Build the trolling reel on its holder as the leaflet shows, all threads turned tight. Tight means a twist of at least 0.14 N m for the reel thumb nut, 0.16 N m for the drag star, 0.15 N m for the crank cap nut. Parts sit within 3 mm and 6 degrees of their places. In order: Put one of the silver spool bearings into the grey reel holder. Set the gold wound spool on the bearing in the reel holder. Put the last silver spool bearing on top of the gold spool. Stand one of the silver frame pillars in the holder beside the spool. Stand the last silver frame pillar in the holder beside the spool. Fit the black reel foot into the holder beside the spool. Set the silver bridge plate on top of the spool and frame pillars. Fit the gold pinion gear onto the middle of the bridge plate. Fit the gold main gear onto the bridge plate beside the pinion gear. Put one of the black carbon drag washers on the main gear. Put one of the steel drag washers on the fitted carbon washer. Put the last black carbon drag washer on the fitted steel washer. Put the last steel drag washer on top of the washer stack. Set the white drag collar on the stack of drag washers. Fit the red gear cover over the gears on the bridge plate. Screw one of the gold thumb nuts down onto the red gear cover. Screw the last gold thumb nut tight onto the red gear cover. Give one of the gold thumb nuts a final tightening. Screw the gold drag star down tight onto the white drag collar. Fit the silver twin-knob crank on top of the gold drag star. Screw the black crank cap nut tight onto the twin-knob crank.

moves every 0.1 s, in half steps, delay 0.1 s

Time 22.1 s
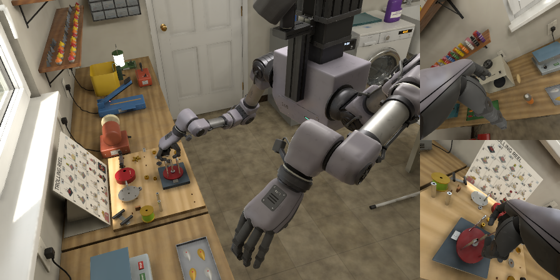C536 R433746558498600499402498480015t515525609i523567610m505544574r489540566l473538559e524722608 L514642362500600500585500553096t515512623i526395624m505394625r484394622l460398603e604587415

R472478415500508498500
R468498403500508498500
R468514403502506498500
R469522407502506500500
R469530407500508500500
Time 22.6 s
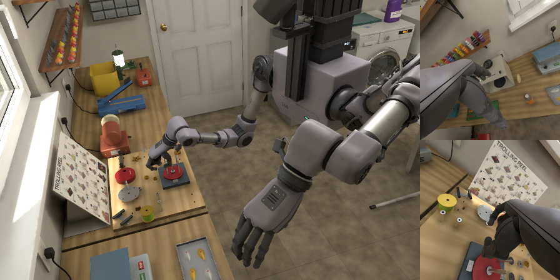C536 R425743535500600499401500487015t515525609i523567610m505544574r489540566l473538559e517728572 L514642361500600500585500553096t515512623i526395624m505394625r484394622l460398603e603587415

R469534407500508500500
R469536411500506502500
R469540413500506502500
R472540419500506500500
R473538425500506500500
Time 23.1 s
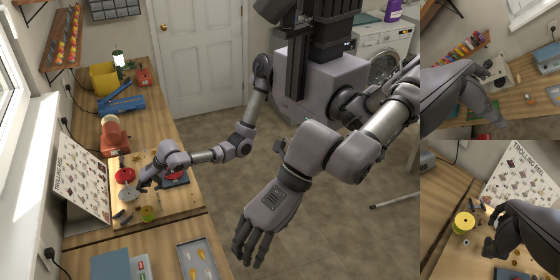C536 R416753510500600500400500493015t515525609i523567610m505544574r489540566l473538559e514723546 L514642362500600500585500553096t515512623i526395624m505394625r484394622l460398603e604587415

R477532440500506500500
R482526454
R489518473
R497508490498502502500
hold
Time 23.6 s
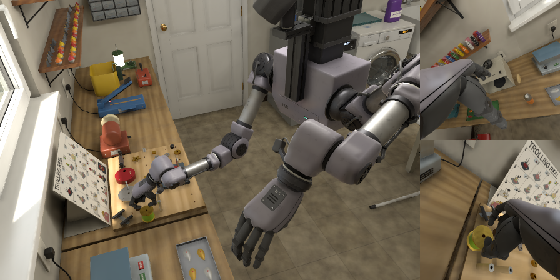C536 R412760497501600500400501496015t515525609i523567610m505544574r489540566l473538559e508715535 L514642362500600500585500553096t515512623i526395624m505394625r484394622l460398603e604587415

hold
hold
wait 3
R500502502
hold
hold
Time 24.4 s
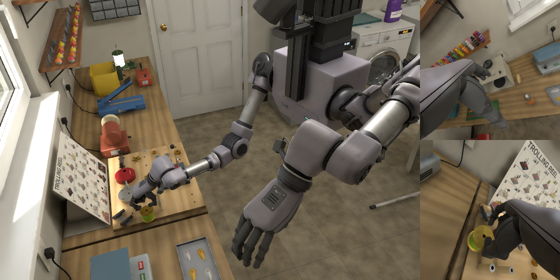C536 R412760498500600500400500497015t515525609i523567610m505544574r489540566l473538559e508715536 L514642362500600500585500553096t515512623i526395624m505394625r484394622l460398603e604587415

hold
Rt500500501i500502502m500500501
Rt500494508i501509510m500501512
Rt499481514i502523515m500514534
Rt500471513i503530511m500544547
Rt500471506i502525503m500557535
Ri501512499m500542513
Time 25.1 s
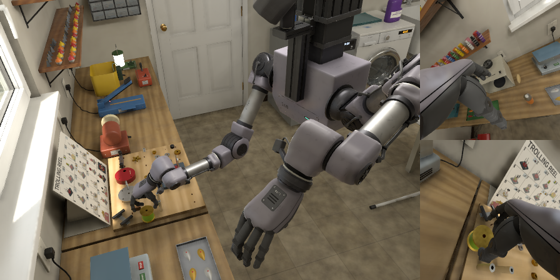C536 R412760498500600500400500497068t515501624i525597626m505572620r489540566l473538559e508716536 L514642362500600500585500553096t515512623i526395624m505394625r484394622l460398603e604587415

Rt500492499i501505499m500523501
hold
hold
hold
R500508500t500507501i500498501m500497500
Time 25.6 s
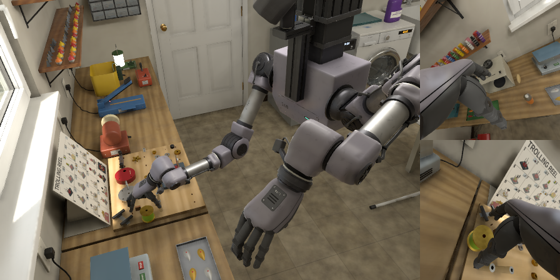C536 R412760498500600500400500497096t515488623i526605624m505606625r489540566l473538559e509716536 L514642362500600500585500553096t515512623i526395624m505394625r484394622l460398603e604587415

R500518500t500509501i499495501m500494500
R500524500t500508501i499492501m500491500
R500524500t500506500m500495500
R500522500i500496500m500495500
R500516500t500502500i500496500m500496500
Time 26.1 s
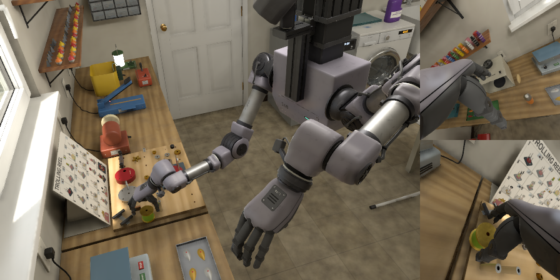C536 R411765498500600500400500497083t515499624i525597626m505598625r489540566l473538559e508716536 L514642362500600500585500553096t515512623i526395624m505394625r484394622l460398603e604587415

R500508500t500505501i500498500
Rt500500501i500498500m500498500
Rt500499500
hold
Rm500498500
Rt500503500i500497500m500495500
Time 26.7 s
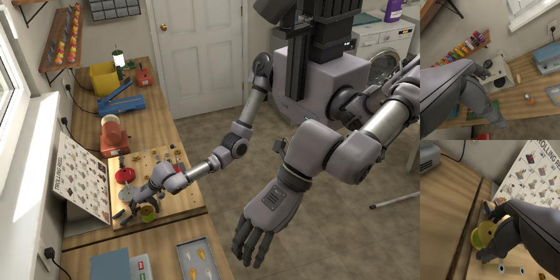C536 R411767498500600500400500497078t515501625i525593626m505593625r489540566l473538559e508716536 L514642362500600500585500553096t515512623i526395624m505394625r484394622l460398603e604587415

Rt500504500m500495500
Rt500504500i500496500m500495500
Rt500504500i500496500m500495500
Rt500504500i500496500m500495500
Rt500504500i500496500m500495500
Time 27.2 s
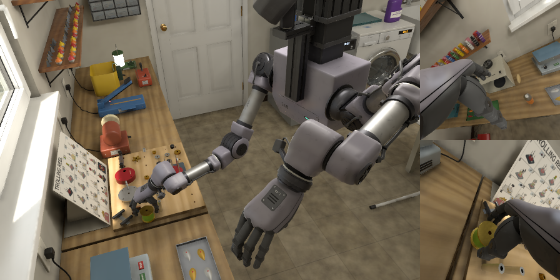C536 R411767498500600500400500497066t515506625i524588626m505585625r489540566l473538559e508716536 L514642362500600500585500553096t515512623i526395624m505394625r484394622l460398603e604587415

Rt500504500i500496500m500495500
Rt500504500i500496500m500495500
Rt500504500i500496500m500495500
Rt500504500i500495500m500495500
Rt500499500i500496500m500495500
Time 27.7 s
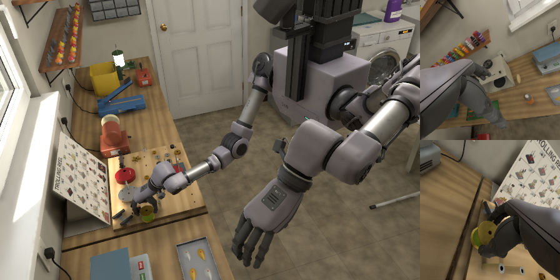C536 R412767498500600500400500497053t515511625i524581626m505578625r489540566l473538559e508716536 L514642362500600500585500553096t515512623i526395624m505394625r484394622l460398603e604587415

Ri500495500m500495500
Ri500495500m500498500
Ri499494500m500501500
Ri499494500
Rt500501500i500499500m500499500
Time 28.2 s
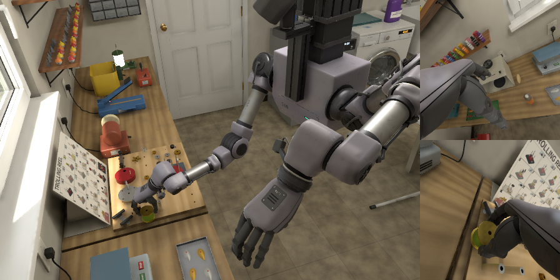C536 R411767498500600500400500497049t515510625i523574626m505574625r489540566l473538559e508716536 L514642362500600500585500553096t515512623i526395624m505394625r484394622l460398603e604587415

Rt500508499i500498499m500496499
Rt501514499i500495499m500494499r500500497l500500498
Rt501516498i499492498m500493498
Rt501513499r500500497l500500497
Rt501514499i499489498m500491498r500500497
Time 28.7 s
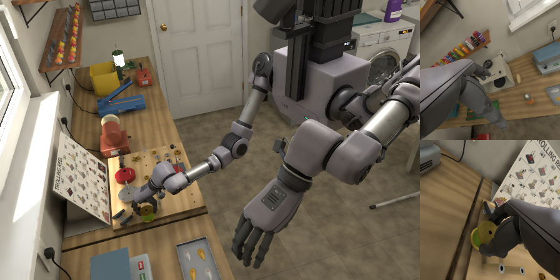C536 R412767498500600500400500497044t515514624i523573625m505572625r489540563l473538557e508716536 L514642362500600500585500553096t515512623i526395624m505394625r484394622l460398603e604587415

Rl500500498
R500490500m500492498r500500497l500500498
R500478500
R500462502t501516498i499491498m500494498r500501497l500501498
R503448508
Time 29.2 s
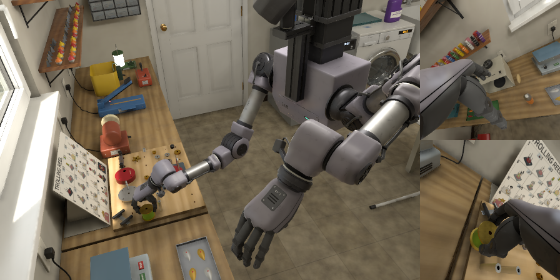C536 R412764498500600500400500497043t515513624i523572625m505570625r489540559l473538554e508716536 L514642362500600500585500553096t515512623i526395624m505394625r484394622l460398603e604587415

R507436521
R512430535502498498500t501515498r500501499l500501498
R518428552
R522430566500498500500
R526440577500498500500r500502499l500501499
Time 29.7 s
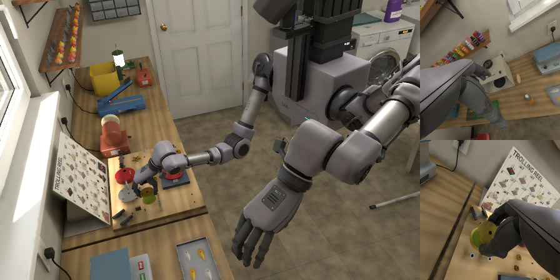C536 R415746507500600500400500496043t515513624i523572625m505571625r488542556l472539551e511718539 L514642361500600500585500553096t515512623i526395624m505394625r484394622l460398603e604587415

R526446581500496498500
R528450585
R529456587502496500500
R531464589
R531468591500498500500
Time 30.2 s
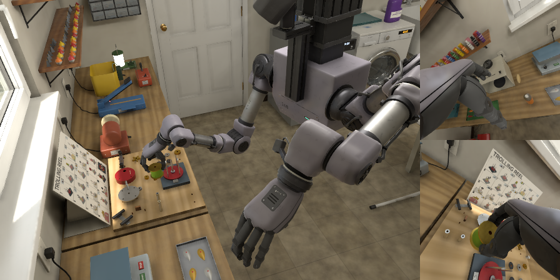C536 R423732529500600500400500493043t515513624i523572625m505571625r488543556l472540551e512724555 L514642361500600500585500553096t515512623i526395624m505394625r484394622l460398603e604587415

R532474595500496498500
R530482595
R529496591500498500500
R528510581500498500500
R519528554
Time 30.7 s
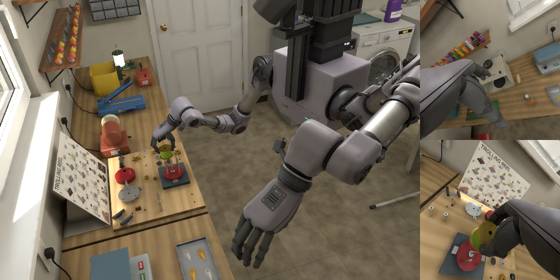C536 R432728554499600500400499490043t515513624i523572625m505571625r488543556l472540551e513724591 L514642362500600500585500553096t515512623i526395624m505394625r484394622l460398603e604587415

R509540527500498498500
R505540507
R500530504
R498516500
R500504500
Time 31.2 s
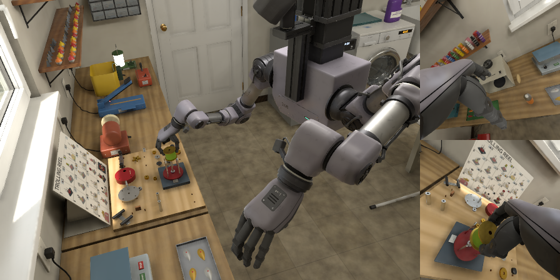C536 R434737560501600500401501489043t515513624i523572625m505571625r488543556l472540551e518720608 L514642361500600500585500553096t515512623i526395624m505394625r484394622l460398603e604587415

hold
hold
hold
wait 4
R498498498
hold
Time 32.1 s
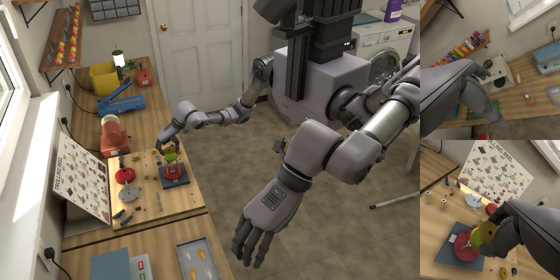C536 R434737560501600500401501489043t515513624i523572625m505571625r488543556l472540551e519721608 L514642362500600500585500553096t515512623i526395624m505394625r484394622l460398603e604587415

hold
hold
R500502498502500504500
R498504498505500505500
R500506498
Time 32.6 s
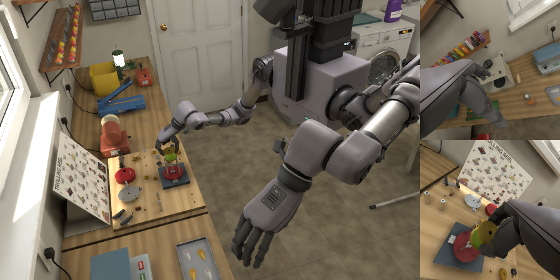C536 R433737559499600501401499489043t515513624i523572625m505571625r488543556l472540551e519721606 L514642362500600500585500553096t515512623i526395624m505394625r484394622l460398603e604587415

R498506500
R500508500
R500510500
R500510500
R500510500
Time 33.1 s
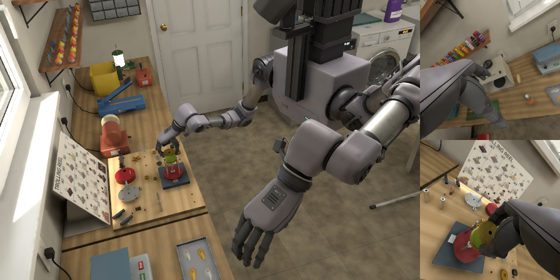C536 R433740559498600502401498489043t515513624i523572625m505571625r488543556l472540551e521723604 L514642362500600500585500553096t515512623i526395624m505394625r484394622l460398603e604587415

R500516500
R500528500
R500540500
R502550500
R500552500
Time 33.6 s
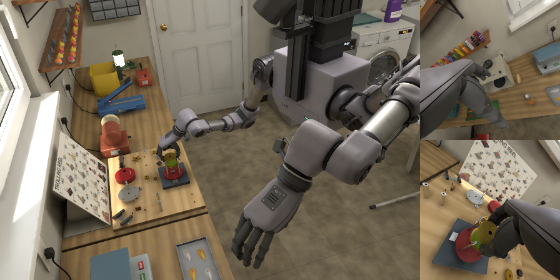C536 R433747559498600502401499489043t515513624i523572625m505571625r488543556l472540551e524724603 L514642362500600500585500553096t515512623i526395624m505394625r484394622l460398603e604587415

R500550498
R500536500
R500518500
R500506500t503516499i499492499m500493498
hold
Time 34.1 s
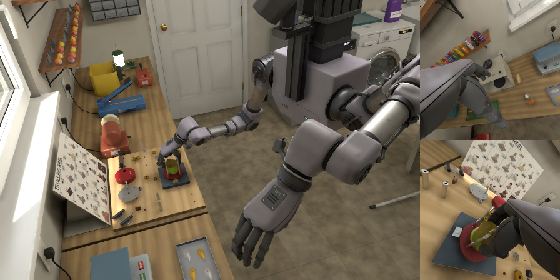C536 R433756559498600502401498489043t514513624i523571625m505570625r488543556l472540551e528726600 L514642362500600500585500553096t515512623i526395624m505394625r484394622l460398603e604587415

hold
R500500498
Rt501512499i500494499m500495499
Rt500504500i500498500m500498500
Rt500499500i500501500m500501500
hold
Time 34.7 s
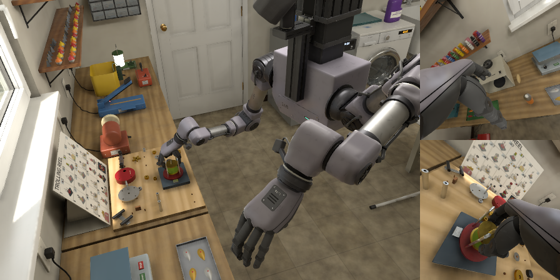C536 R433757559498600502401498489045t515512624i523572626m505571625r488543556l472540551e528726600 L514642362500600500585500553096t515512623i526395624m505394625r484394622l460398603e604587415

Rt501500500i500501500
Rt501500500i500501500m500501500
Rt500498500i500503500m500503500
R500500500t500494500i501509500m500509500r500499503l500499502
Rt500491500i501512500m500513500r500497506l500499504
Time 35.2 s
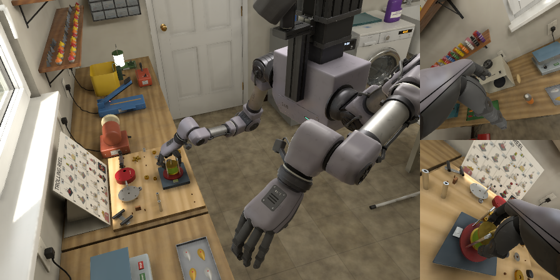C536 R433757559498600502401498489051t515509624i523576626m505574625r488543556l472540551e528727600 L514642362500600500585500553096t515512623i526395624m505394625r484394622l460398603e604587415

Rt500493500i501510500m500511500r500497506l500499504
Rt500498500r500498506l500499505
Rt500502500r500500504l500499504
Rt500503500m500501500r500500503l500499504
Rt500503500
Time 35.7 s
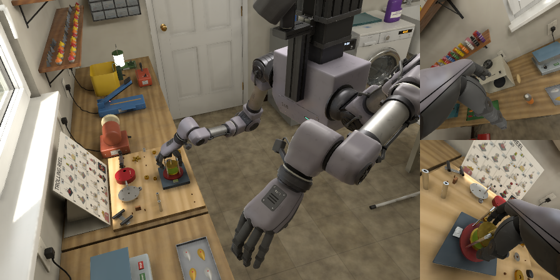C536 R433757559498600502401498489069t515503625i524587626m505587625r489540565l473538558e528727600 L514642362500600500585500553096t515512623i526395624m505394625r484394622l460398603e604587415

R500498500t500503500r500500501
R500486500
R500468500
R498450500
R496436498
R482430488
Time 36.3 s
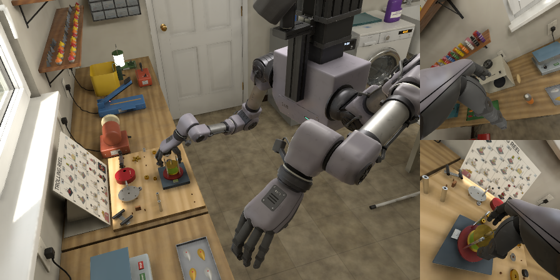C536 R433750559498600502401498489066t515506625i524587626m505587625r489540566l473538559e526725601 L514642362500600500585500553096t515512623i526395624m505394625r484394622l460398603e604587415

R465428474
R445444458
R431470450
R427492444
R427510446
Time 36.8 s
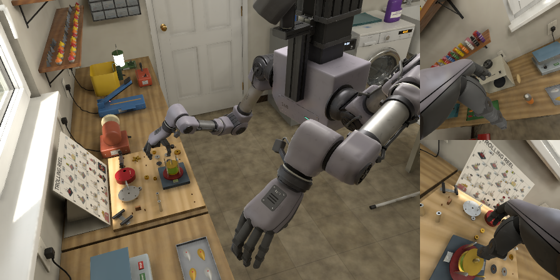C536 R422735551498600501401499489066t515506625i524587626m505587625r489540566l473538559e511724588 L514642362500600500585500553096t515512623i526395624m505394625r484394622l460398603e604587415

R438528451
R453542463
R471548477
R485542490
R496524498
